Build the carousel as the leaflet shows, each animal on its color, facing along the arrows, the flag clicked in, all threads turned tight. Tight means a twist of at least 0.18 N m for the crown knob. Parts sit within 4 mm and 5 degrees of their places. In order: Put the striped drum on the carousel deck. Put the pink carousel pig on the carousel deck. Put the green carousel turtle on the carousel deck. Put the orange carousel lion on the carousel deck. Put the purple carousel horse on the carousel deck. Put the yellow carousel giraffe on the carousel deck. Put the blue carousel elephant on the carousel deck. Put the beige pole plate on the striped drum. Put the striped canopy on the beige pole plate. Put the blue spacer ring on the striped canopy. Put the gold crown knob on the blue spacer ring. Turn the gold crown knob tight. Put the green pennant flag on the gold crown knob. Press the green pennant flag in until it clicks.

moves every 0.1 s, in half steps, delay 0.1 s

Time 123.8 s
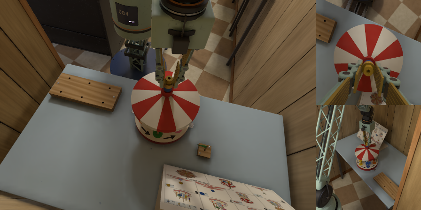C561 R514611330500600500600500494030e494442409

R500498500500582500500
R500498500500580500500
R500498500500580500500
R500498500500580500500
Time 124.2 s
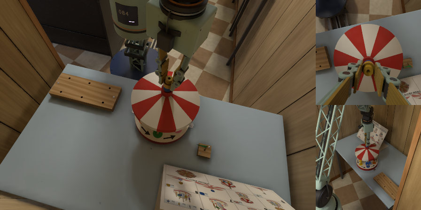C561 R514611330500600500578500437030e494442409

R500498500500582500500
R500498500499584502500
R500498500499582502500
R500498500500582500500
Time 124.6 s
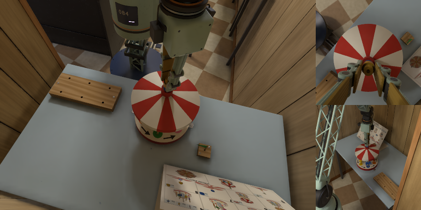C561 R513611330500600500527500404032e494442409

R500500500500582500500
R500500500500582500500
R500500500500582500500
R500500500500582500500
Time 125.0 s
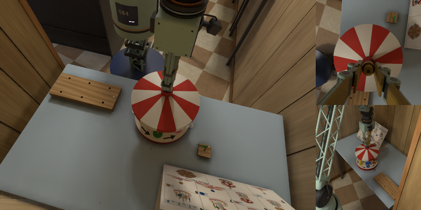C561 R514611330500600500466500406031e494442409

R500500500498582499500
R500500500498576499500
R500500500500568500500
R500500500502552501500
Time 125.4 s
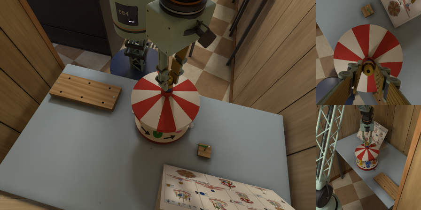C561 R513611330500600500420500441031e493442409

R500500500500526500500
R500500500500508500500
hold
R500500500500502500500
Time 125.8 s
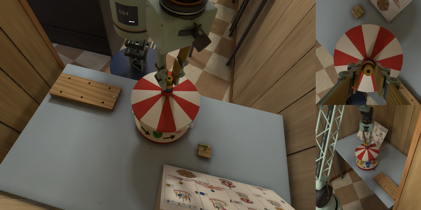C561 R514611330500600500411500455030e494442409

hold
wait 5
R500502500500502500515
hold
hold
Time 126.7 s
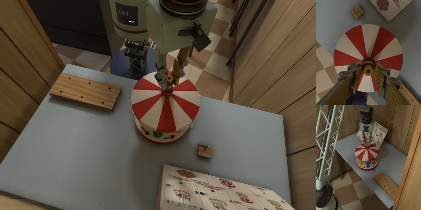C561 R514611330500600500410500456030e493442409

hold
hold
hold
R500490500500496500500
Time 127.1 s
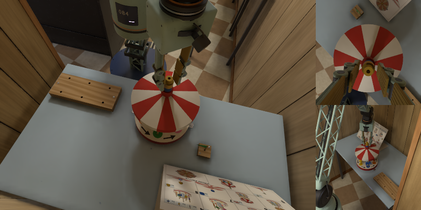C561 R514612330500600500410500456046e494442409

R500470500500490500500
R505450497500482500500
R516440487500476500500
R530454472502474501500
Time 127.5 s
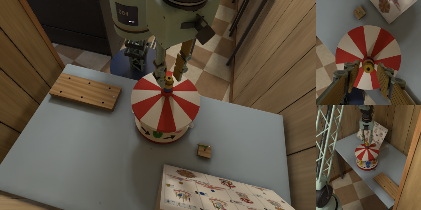C561 R514604329500600499415500447046e493438414

R545488459502472501500
R562528445502468501484
R572554435500462500500
R579568430498458499500
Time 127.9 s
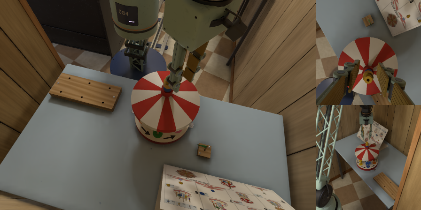C561 R525603319499600501430500429046e501447405

R579574430498456499500
R579576430497456498500
R576580430495456496500
R570586438495460496500
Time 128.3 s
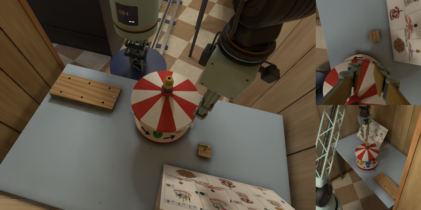C561 R543619304499600502457501410030e513465388

R555602450495470496500
R537612466495482496500
R519610482
R507592495
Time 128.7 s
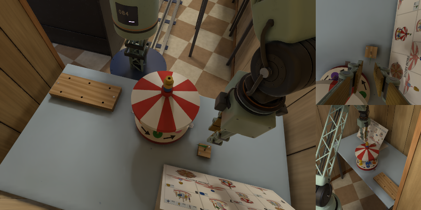C561 R553638295498600503475502403030e520480378

R500566500
R499540502
hold
hold
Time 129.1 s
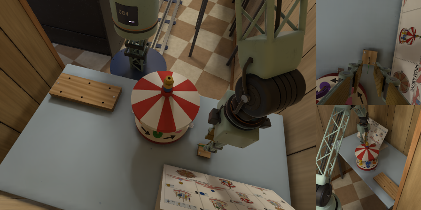C561 R554653294500600501476501403030e522488373

R500500500
hold
hold
R500512500
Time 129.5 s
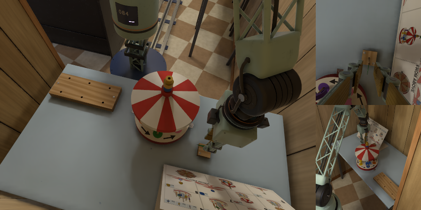C561 R554653294500600500476500403030e522488373

R500526500
R498538499
R498538499
R500534500
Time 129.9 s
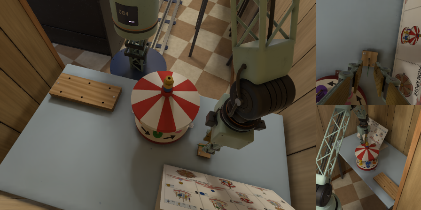C561 R554658294500600501476501403030e522491372

R500526500497500500470
R500514500
R500504500500500500500
hold
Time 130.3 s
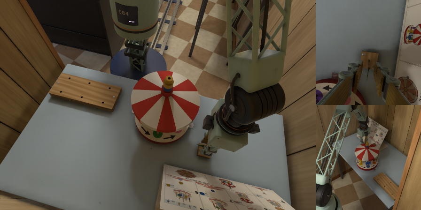C561 R554664294500600500476500403029e523494370

hold
hold
R500498500
R500482500
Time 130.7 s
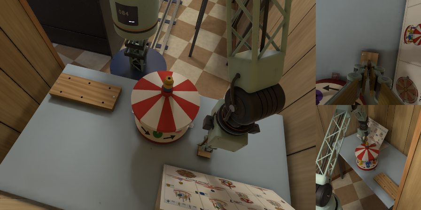C561 R554664294500600500476500403004e523494370

R500462500
R500436500
R500420500
R498400503
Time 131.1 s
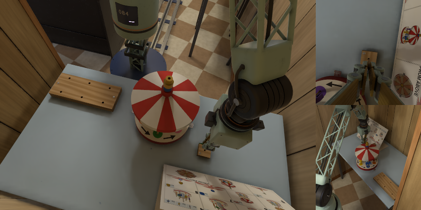C561 R554656294500600499476499403004e522489373

R496390505
R486384514
R474390523
R457400535
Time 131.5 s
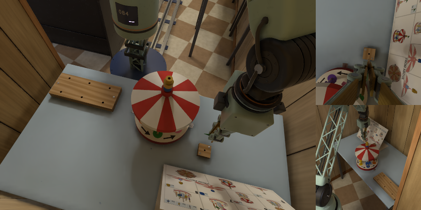C561 R551630296500600499476499403004e516470385

R444408548
R435416556
R430422559
R429426561
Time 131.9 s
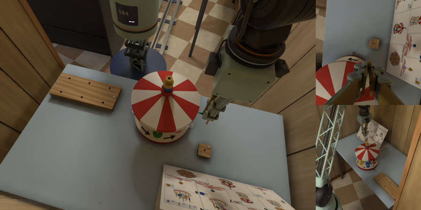C561 R539610307501600498476498403004e506452399

R429426561
R430426559
R431428558
R436436554
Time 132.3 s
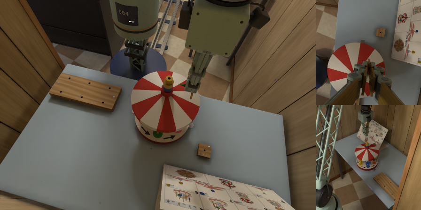C561 R526596318501600498476498403004e497441411

R445448546
R457474535
R470500525
R484524513
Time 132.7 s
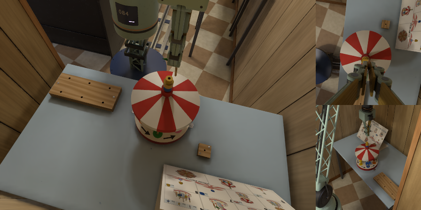C561 R513584328501600499476499403004e490432423

R493530505
R497520500
hold
hold
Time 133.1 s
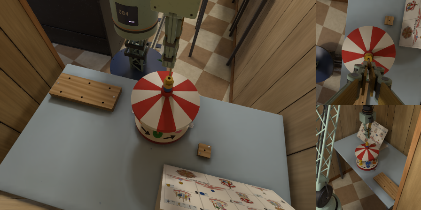C561 R511589330500600501476500403004e490434421

hold
R500510500
R500518500500502500500
R500522500500504500500
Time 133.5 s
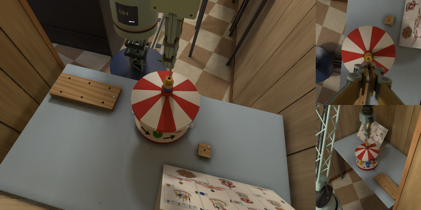C561 R511590330500600500476500403004e490434421

R500518503
R502516501498502499500
R503514500
R501508498
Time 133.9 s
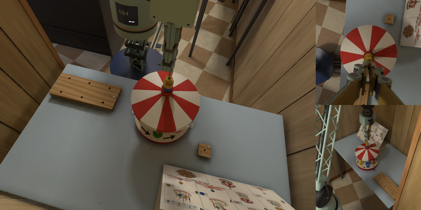C561 R511595330500600500473500404004e490435419

R501504498
hold
hold
R500500500500500500511
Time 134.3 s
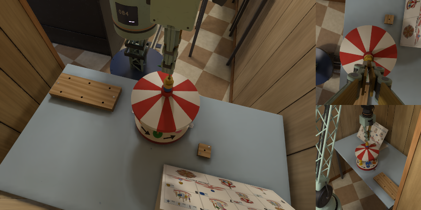C561 R512595330500600500473500404004e490435418

hold
hold
hold
R503492500
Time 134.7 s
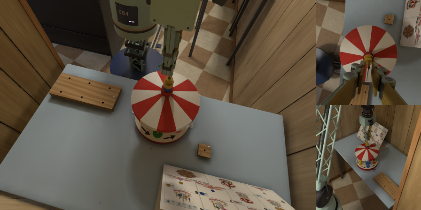C561 R512595330500600500473500404017e490435418

R506478499
R507468498
R507464495
R505472491
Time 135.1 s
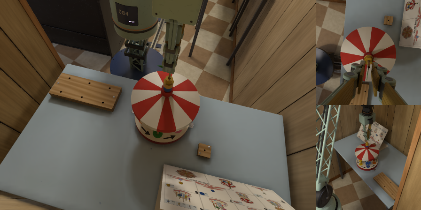C561 R513590330500600500473500404017e490434421

R500486484
R497502482
R496512489
R499514494
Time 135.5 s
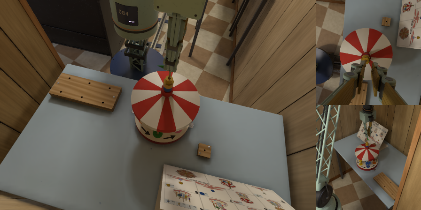C561 R513588327500600500473500404017e490434420

R500512497
R500514500
R500518500
R500520500
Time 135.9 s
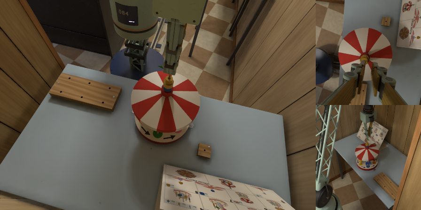C561 R513589326500600500473500404017e490435419

hold
hold
hold
R498504496
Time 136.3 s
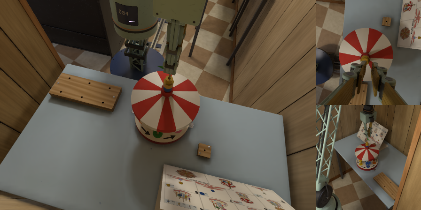C561 R513590327500600501473501404017e490435418

R498492499
R503490510
R505492519
R505508517
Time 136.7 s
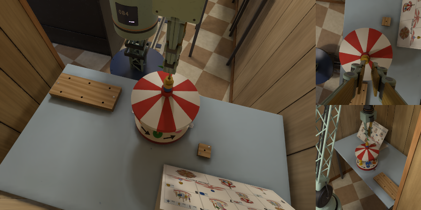C561 R513588327500600500473501404017e490434420

R503524510
R502534501
R500532500
R499520502
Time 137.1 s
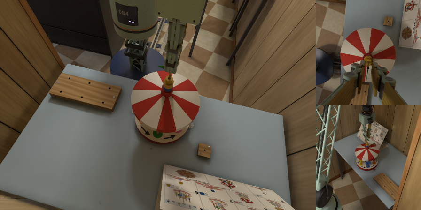C561 R514593330500600500473500404017e491435420

hold
hold
R500500500500500500483
R501500498
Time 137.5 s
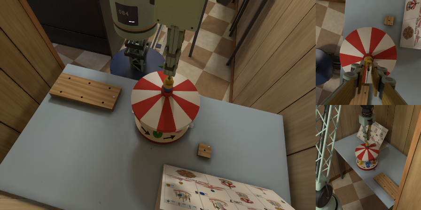C561 R513595330500600500473500404017e491436418

hold
hold
R500500500
hold
